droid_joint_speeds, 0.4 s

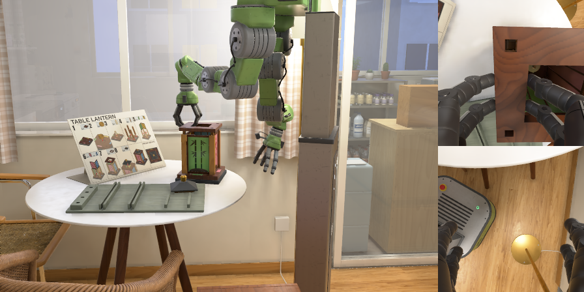R joints 89 -58 63 81 158 118 110, 158 -364 767, 30 18 -94, 52 -86 0, 126, tips 18 -74 147, 18 74 147, -18 74 147, -18 -74 147. L joints -47 32 48 24 49 -131 101, 464 -216 964, -2 0 -100, -99 -11 2, 33, tips 19 24 146, 18 -25 146, -18 -25 146, -18 24 146. Torso joints 732. Base. Camera -265 1619 1295, 30 -93 -21, -95 -30 0

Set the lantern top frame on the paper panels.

[0.00, 0.00, 0.00, 0.00, 0.00, 0.00, 0.00, 0.00, 0.000, 0.000, 0.000, 0.000, 0.000, 0.000, 0.000, 0.000, 0.000, 0.000, 0.000, 0.000, 0.00, 0.00, -0.09, 0.03, -0.06, 0.10, -0.07, 0.86, 0.000, 0.000, 0.000, 0.000, 0.000, 0.000, 0.000, 0.000, 0.000, 0.000, 0.000, 0.000, 0.000, 0.000, 0.000, 0.000]
